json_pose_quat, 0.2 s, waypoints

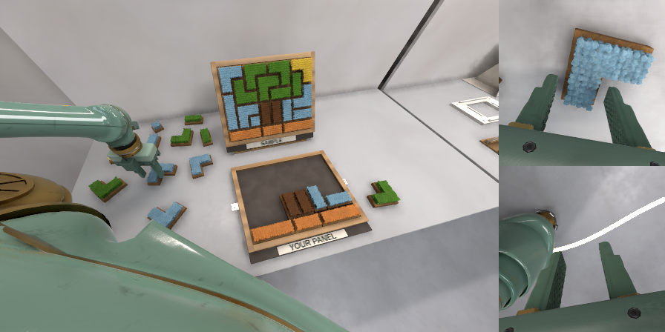R 248 -465 143, 0 0 -100, -2 -100 0, 36. L 280 449 28, -1 0 -100, 44 -90 0, 50. Base. Head 26 54. Camera 151 32 486, 52 25 -81, 43 -90 0
{"right": {"position": [0.248, -0.465, 0.143], "rotation": [0.001, 1.000, -0.010, 0.001], "gripper": 0.036}, "left": {"position": [0.280, 0.449, 0.028], "rotation": [0.001, 0.975, 0.224, -0.004], "gripper": 0.050}, "base": [0.000, 0.000, 0.000], "head": [0.449, 0.950]}

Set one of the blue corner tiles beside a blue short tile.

{"right": {"position": [0.249, -0.465, 0.143]}, "left": {"position": [0.281, 0.448, 0.024], "rotation": [0.001, 0.975, 0.223, -0.003]}}
